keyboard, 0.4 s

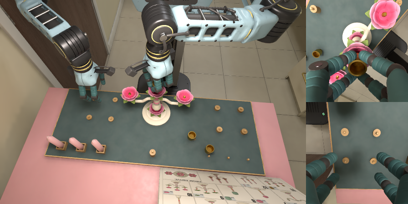R -209 555 357, 0 100 0, -5 0 -100, 58, tips 19 -37 131, 19 37 131, -19 37 131, -19 -37 131. L 10 475 327, 0 100 0, -50 0 87, 2, tips 19 10 131, 19 -8 131, -19 -7 130, -19 8 130. Base. Camera 696, -1 87 48, 100 1 0

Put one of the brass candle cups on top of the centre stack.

L> a1 e12 x2 thumb -1 0 1 middle 0 0 1 ring 0 2 1
